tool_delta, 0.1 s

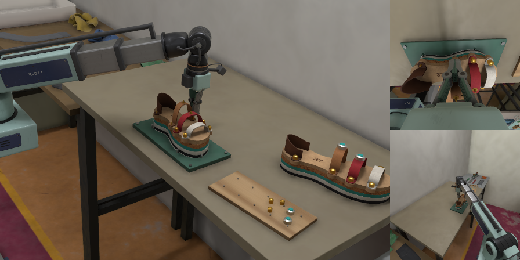R 46 693 1392, 0 100 0, 61 0 -80, 0. Base. Camera 795, 3 48 88, 100 -7 0

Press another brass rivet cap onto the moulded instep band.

R499501504501500500500 B500500500
